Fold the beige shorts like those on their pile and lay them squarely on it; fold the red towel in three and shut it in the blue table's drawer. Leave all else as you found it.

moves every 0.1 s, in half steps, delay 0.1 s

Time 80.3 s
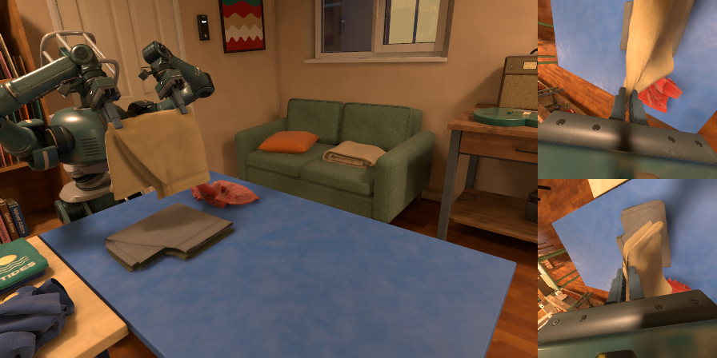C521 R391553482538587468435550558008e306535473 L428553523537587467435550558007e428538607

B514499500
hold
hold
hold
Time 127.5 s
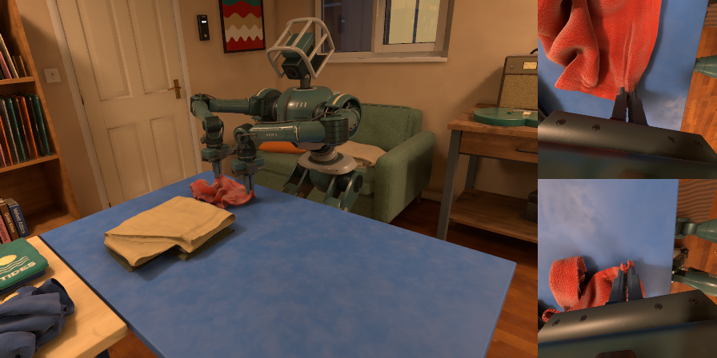C521 R440626571500600500561500579005e415562641 L474626528500600500587500549005e544565502

R497448503500512500500 L502448499500490500500
R499446502500512500500 L502446499500488500500
R499446502498512501500 L500446500498490501500
R496444501497508505500 L501446502497492503500
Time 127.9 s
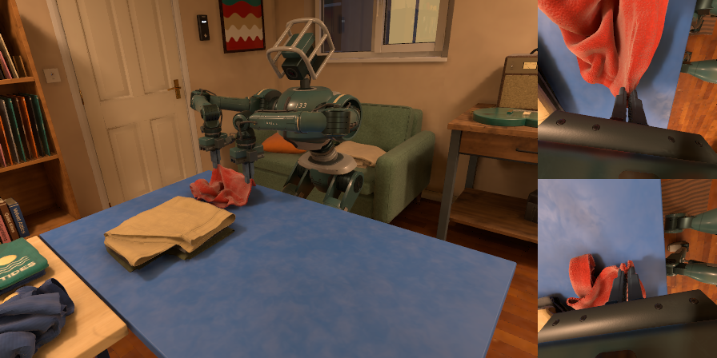C521 R439616571500600500567500574005e416558642 L474616528500600500584500555005e545559503

R495442503494506508500 L501442502494494508500
R495442505492504508500e506464517 L501440502492494510500
R493440506490504509500e507466519 L499440504492494510500
R493440506490504511500 L499440504492494510500
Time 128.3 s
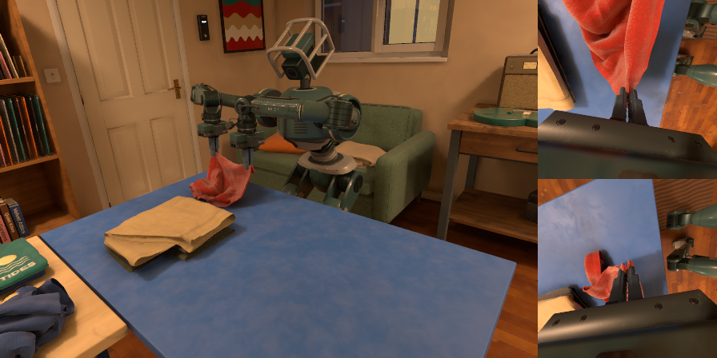C521 R438603572496600496571505570005e417551645 L474604528496600497580505559005e546553504

R491440506490504511500 L499440504490494511500
R491438506490504511500 L497438505490494511500e509464510
R491440506490504511500 L498440507492494510500e507466511
R493440506490504511500 L498440507492494510500e507468511
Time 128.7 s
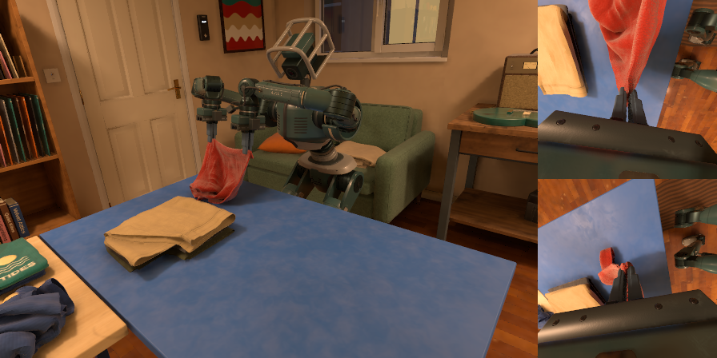C521 R436588573487599489573517567005e419545649 L474588529487599489576517562005e548546506

R493440506492502508500 L499440504490496511500e507468513
R493440506492500508500 L499440504490496511500
R493442504490500511500 L497442505492498508500
R495442503490500511500 L497444505492498508500
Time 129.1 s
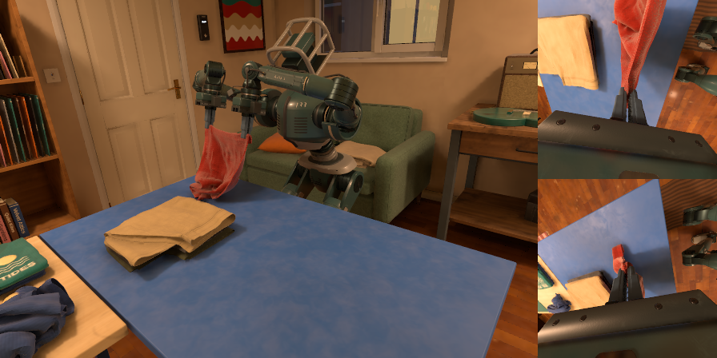C521 R435575574481597483572526564005e421540652 L473575530480596482572527564005e550539508

R495444503492498510500 L497444505492498510500
R495446503492498508500 L497446505492498510500
R495450503492498508500 L499450504492498508500
R495452503492498508500 L499452504491498506500
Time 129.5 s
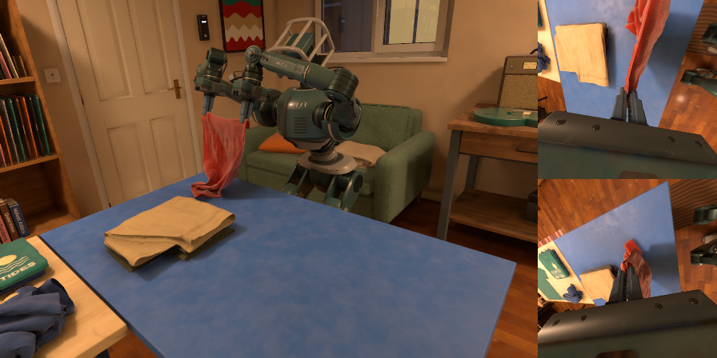C521 R434563575474594476569535563004e423536654 L473563532474593476569536563005e550534511

R497454503492498508500 L497454505494500508500e504474515
R497456503494500508500 L497458505494500508500
R496460501494500508500 L499460502493498506500
R496464501494498508500 L497464503493498506500
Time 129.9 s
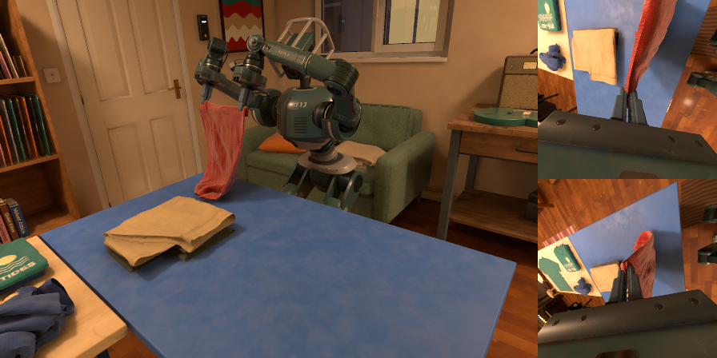C521 R433552576469591471567542561004e424532656 L472553533469590471566543561005e551529514

R497470503495498505500e510486508 L497468505495500505500
R498482501 L499482502
R500494500499500502500
L499500498
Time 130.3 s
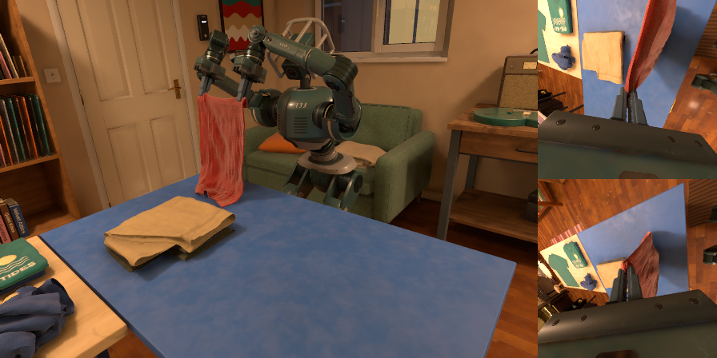C521 R432546576466588468564547561004e426530657 L472546533466588468565547560005e550527516

hold
hold
hold
hold
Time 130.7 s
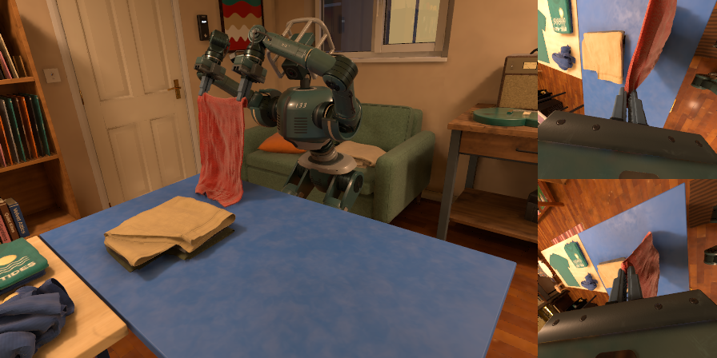C521 R432546576465588468564547560004e426530657 L472546533466588468565547560005e550527516

hold
hold
hold
hold
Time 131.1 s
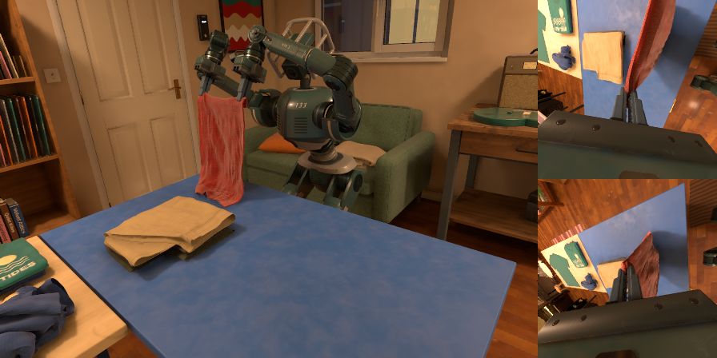C521 R432546576465588468564547560004e426530657 L472546533466588468565547560005e550527516

B499502500
B497505501
B495508501
B494510501
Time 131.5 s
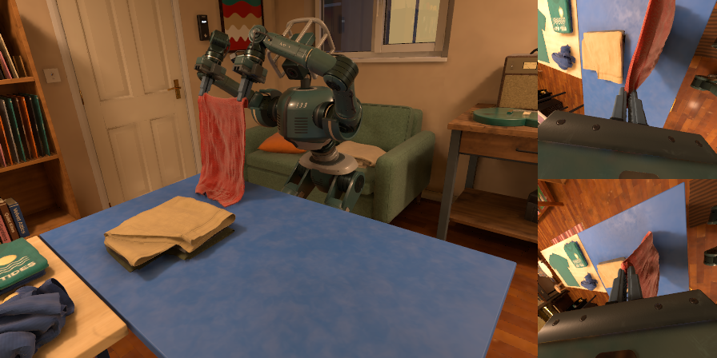C521 R432546576466588468564547560004e427530656 L472546533466588468565547560005e551527516

R500498500 B493513501
B491516502
L502500499 B489518502
B488520503
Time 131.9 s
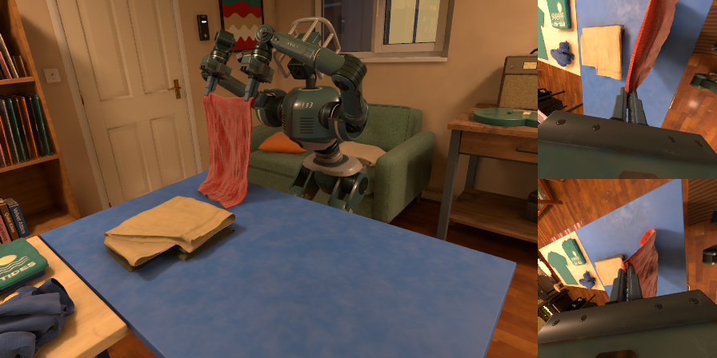C521 R439546573466588468564547561004e433530654 L479546531466589468564547561005e558527514

R500500500 B487523503
B486525503
B484528503
B483529503
